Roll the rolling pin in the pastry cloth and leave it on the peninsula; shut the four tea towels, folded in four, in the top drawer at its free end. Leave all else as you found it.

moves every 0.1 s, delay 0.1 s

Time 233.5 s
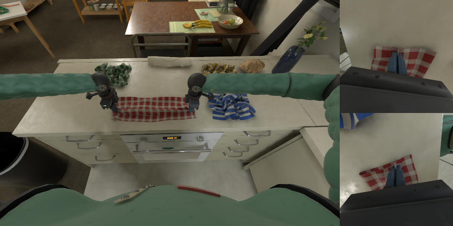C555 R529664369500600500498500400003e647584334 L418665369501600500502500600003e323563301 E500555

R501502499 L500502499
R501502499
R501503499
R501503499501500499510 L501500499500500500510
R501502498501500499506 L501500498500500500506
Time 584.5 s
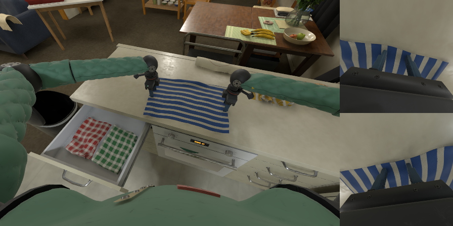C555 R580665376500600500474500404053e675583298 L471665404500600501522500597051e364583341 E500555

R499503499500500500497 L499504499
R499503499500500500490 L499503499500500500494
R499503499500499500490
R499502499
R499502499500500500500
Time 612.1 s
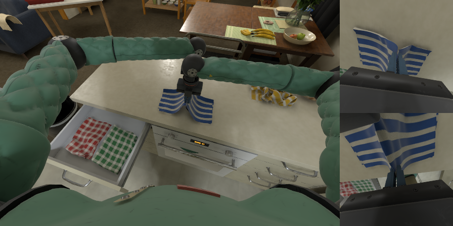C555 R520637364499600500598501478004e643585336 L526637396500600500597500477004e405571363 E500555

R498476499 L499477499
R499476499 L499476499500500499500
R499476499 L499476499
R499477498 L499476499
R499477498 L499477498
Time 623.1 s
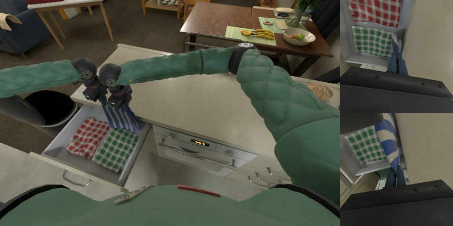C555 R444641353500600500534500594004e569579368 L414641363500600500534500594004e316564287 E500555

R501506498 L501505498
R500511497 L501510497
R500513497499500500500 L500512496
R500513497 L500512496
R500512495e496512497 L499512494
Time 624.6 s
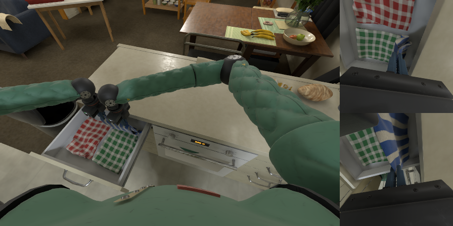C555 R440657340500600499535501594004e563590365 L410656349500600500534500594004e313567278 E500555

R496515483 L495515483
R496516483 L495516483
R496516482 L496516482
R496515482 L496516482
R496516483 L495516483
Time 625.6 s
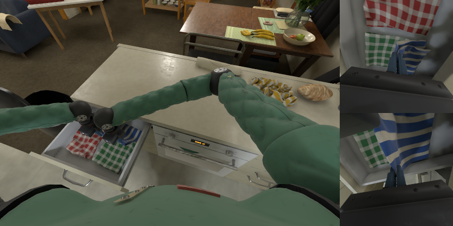C555 R435673322500600499534501594004e554601361 L405672332500600500534500594004e310568267 E500555

R496516483 L496516483
R496516483 L496516483e497497494
R496516482 L496516483
R495516482 L495516483
R496515485 L495515483
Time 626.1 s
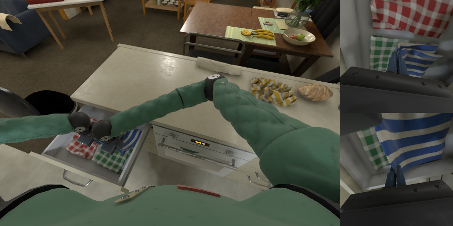C555 R432681313500600499534501594004e548608357 L402682323500600500534500594004e309568262 E500555

R498510489 L497509489
hold
hold
L501501500
hold
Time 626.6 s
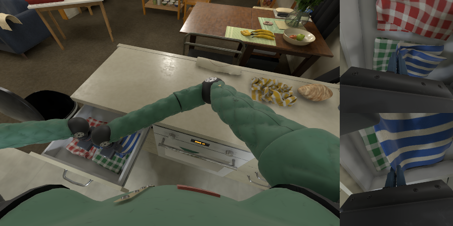C555 R431684310500600499534501594004e546610356 L401684320500600500534500594004e309568261 E500555

L501500499
L501500499
R500502498 L500502498
R500504496 L500504496
R499505495 L499504495
R499504496 L499504495
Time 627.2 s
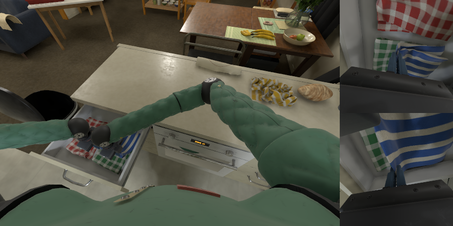C555 R431685310500600499534501594004e546611356 L401685320500600500534500594004e309569260 E500555

R500504496 L500504495
R500505495 L500504495
R500505495e497506496 L500505495
R500505495501500500500 L499505495
R500505495 L499505495
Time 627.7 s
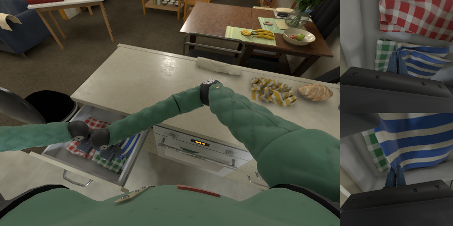C555 R430687308500600499534501594004e545612355 L400687318500600500534500594004e309569260 E500555

R499505495 L499504495
R499505496 L500504495
R500504496 L500504496
R500504496 L499505496
R499504496 L499505495
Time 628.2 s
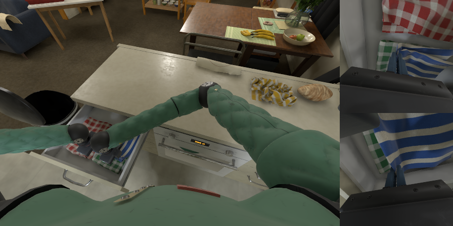C555 R429689306500600500535500594004e544614354 L399689316500600500534500594004e309569259 E500555

R499505495 L499504495
R500505495 L500504495
R500505496 L500505496
R500505496 L500506496
R500505496 L499505496
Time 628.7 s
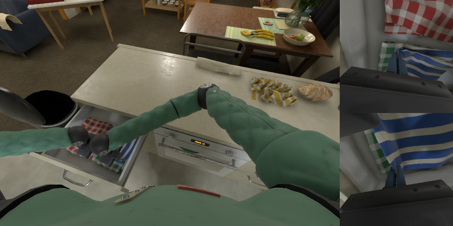C555 R429692304500600500534500594004e542615353 L399692314500600500534500594004e309570258 E500555

R500505496 L499505496
R500506496 L500505496
R500506496 L500505496
R500504496 L500504497
hold
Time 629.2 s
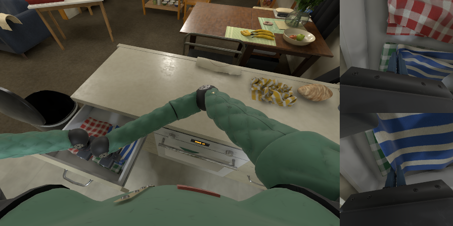C555 R428694303500600500534500594004e541617352 L398694312500600500534500594004e309570258 E500555

hold
hold
R501500500500499500510 L501500499500500500510
R501501500500499500504 L501500499500500500505
R501501499500500500510 L501500499500500500503
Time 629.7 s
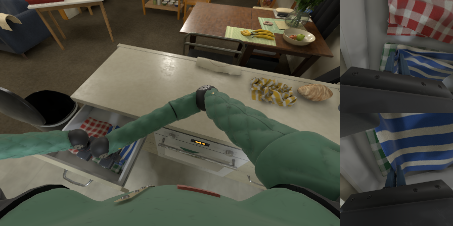C555 R428695302500600500534500594013e541617351 L398695312500600500535500594014e309570258 E500555

hold
R501500499500500501511 L501500500500500500515
R501500500
R501500499 L501500499
R500497496 L500498496
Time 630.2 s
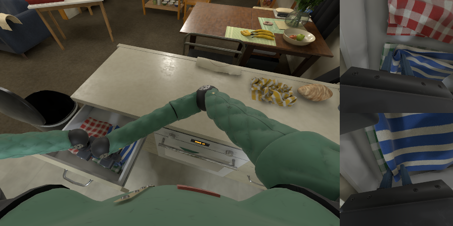C555 R428695302500600500534500594022e542617351 L398695312500600500535500594022e309570258 E500555

R499495493 L499495493
R498493492 L498493491
R498493491e494502498 L498492490
R498491490 L498490490
R498488489500500500503 L498488490500500501503
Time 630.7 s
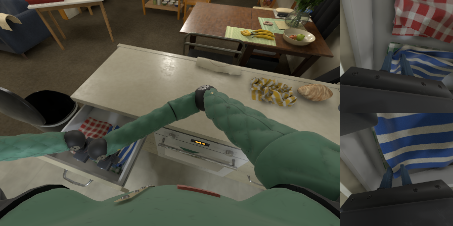C555 R427691299500600500534500594022e540617351 L397691308500600500535500594022e308568255 E500555

R498486489 L497486489
R498484490500500500509 L498484490500500500509
R503475499 L501475500
R509465508500500500506e508483511 L504465510499500500506
R513460514e513480513 L506460516
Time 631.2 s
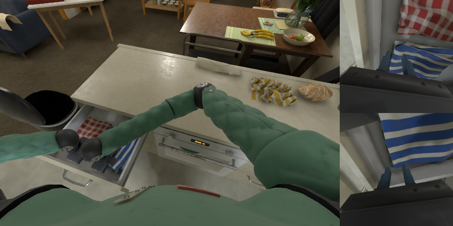C555 R427681297500600500534500594038e538614353 L396681306500600500534500594038e307563248 E500555

R513460513500500500507e512479512 L507460516500500500506
R512460513e511478512 L506460516
R512459513500500499506e511477512 L506459515500500500507
R513459514e512477512 L506459516
R514462514e514478511 L507462516
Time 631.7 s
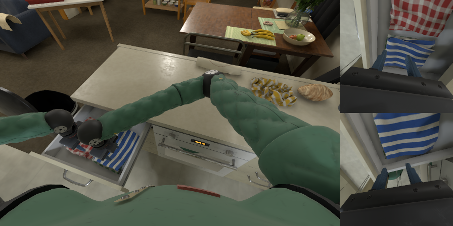C555 R433660304500600500534500594050e545603359 L399659315500600500534500594050e306558246 E500555

R520467515500501500500e521480510 L511467520500501500500
R527472516500502500500e529483508 L516473525500502500500
R531476518500503500500 L519476528500503500500
R532477518500503500500 L519477528500503500500
R531477518501503500500 L519476527500503500500
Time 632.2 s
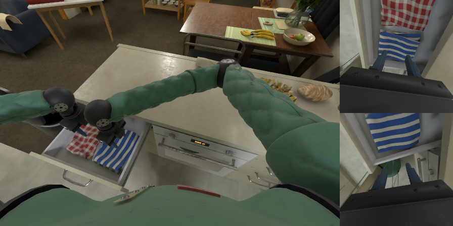C555 R445644313500600500537500593050e557593364 L405644327500600499537500593050e307558254 E500555

R530478517500503500500 L519477526500503501500
R531477517500503500500 L519477527501503501500e509501536
R530478516500503499500 L518479526501503500500
R519487509 L511486516
R507495503
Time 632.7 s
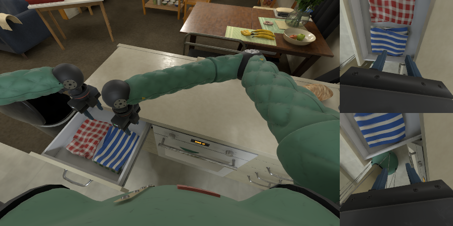C555 R460632322500600500542500591050e576584366 L414632341500600500542500591050e310560271 E500555

R500500499500500500500 L501500499500500500500
hold
R502501499 B500500499
B500500491
B500500476
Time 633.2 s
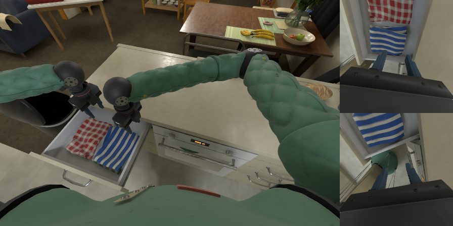C555 R460631323500600500542500591050e577583366 L414631342500600500542500591050e311560273 E500555

B500500459
B500500444
B501500435
L499502501 B501500432
R499501500 B500500433
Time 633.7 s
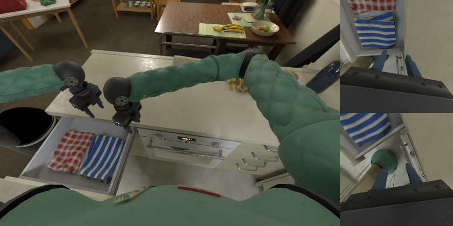C555 R460631323500600500542500591050e577583366 L413632343500600500542500591050e310560274 E500555

B499500438
B499500450
B500500465
B500500483
hold
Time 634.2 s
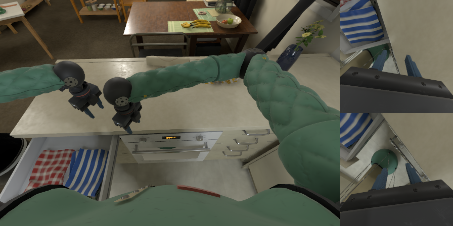C555 R460631322500600500542500591050e577583366 L414631342500600500542500591050e310560273 E500555

hold
hold
hold
R519500510500507500500 L516500507500498500500 B500500500
R534499521500514500500 L529500516500496500500
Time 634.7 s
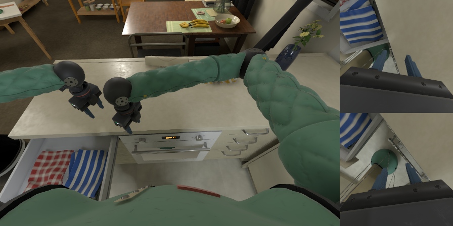C555 R461631323500600500543500591050e578583366 L414631342500600500542500591050e311560273 E500555

R543500528500517500500 L536500521500496501500
R542500527500517500500 L535500521500496500500
R542499527500518500500 L535500520500495500500
R541498526500518500500 L534501519501495500500e524508542
R541499526500517500500 L535500519501496500500e525506541
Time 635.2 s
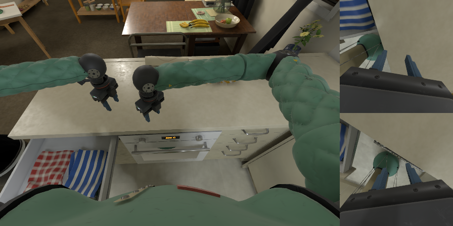C555 R481631337500600500568500573050e602581360 L432631353500600499534501594050e320565294 E500555

R543499527500518500500 L536500521500495500500e526506541
R543500527500518500500 L536501520500495500500
R542500527501517500500 L535501520501496500500
R540499526501517500500 L534500520501496500500
R541499526500517500500 L534500520500495500500
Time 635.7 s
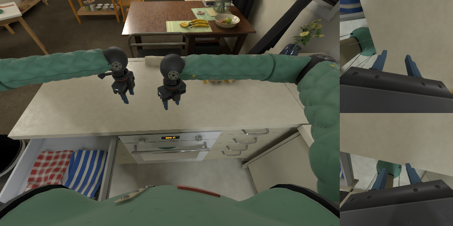C555 R503630352499600500588500548050e626579350 L449631364500600500527500596050e332568314 E500555

R541499526500517500500 L534500519500495500500
R542499527500518500500 L535500520501496500500
R542499527500518500500 L535500520501496500500e532504530
R541500526500517499500 L535500520500496500500e532502529
R541500526500517499500 L534500520500495500500e532502527
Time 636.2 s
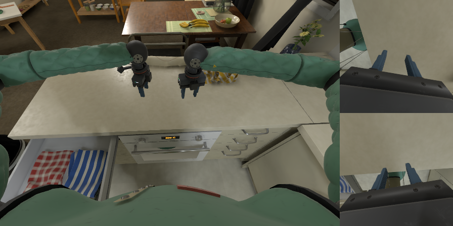C555 R524629367499600500598501517050e644576338 L467631376499600500518500598050e348572331 E500555

R541499527501517500500 L534500520501495500500
R541499527501517500500 L534500520501495500500
R540500526500518500500 L534501520501496500500
R539502524500519500500 L534502519501497499500
R536504521500518500500 L532504518500498499500
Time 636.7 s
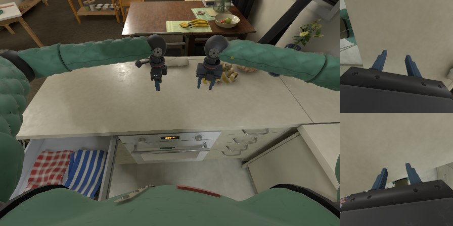C555 R547629383499600500598501482050e659573325 L486631388499600500510500599050e368574346 E500555

R535504519500518499500 L531505517500498500500
R535504520501519499500 L532505517501498500500e535502518
R536505520501519500500 L532505517501498500500e535501517
R536505520500519500500 L532505518501498500500e535504515
R535505520500519500500 L532505517500498500500e536504514
